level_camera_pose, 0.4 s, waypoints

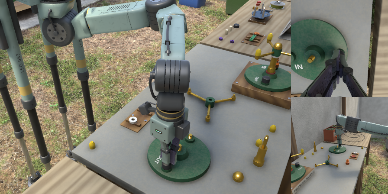R 54 552 503, 0 100 1, -62 0 -78, 0. Base. Camera 612, 0 58 81, 100 0 0
R514638376500600501438500422000 B500500500

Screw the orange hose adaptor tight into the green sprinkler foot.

R514637376500600500438500422000
